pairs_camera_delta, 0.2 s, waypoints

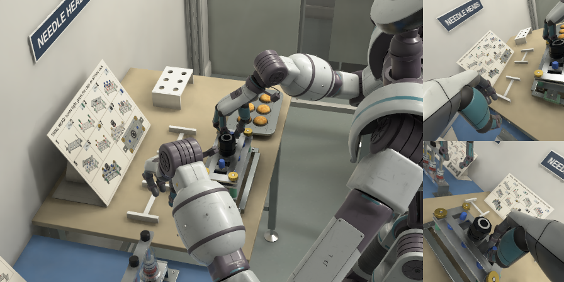R 66 -27 1912, 1 76 65, -100 7 -6, 6, tips 21 43 153, 33 67 154, 9 72 154. L -124 144 1623, 2 77 64, 64 48 -60, 38, tips 21 -29 153, 34 -87 154, 9 -87 154. Base. Camera 1349, -3 -77 -64

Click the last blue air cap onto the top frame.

R: position x=-1 y=-1 z=+0 rotation rx=+0.0 ry=+0.0 rz=+0.1 grip=+3 thumb thumb_x=+0 thumb_y=-1 thumb_z=+0 index index_x=+0 index_y=+1 index_z=+0 middle middle_x=+0 middle_y=+1 middle_z=+0 | L: position x=+0 y=+0 z=+0 grip=-1 thumb thumb_x=+0 thumb_y=+0 thumb_z=+0 index index_x=-1 index_y=+0 index_z=+0 middle middle_x=+0 middle_y=+0 middle_z=+0 | base forward=+0 left=+0 turn_left=+0.0
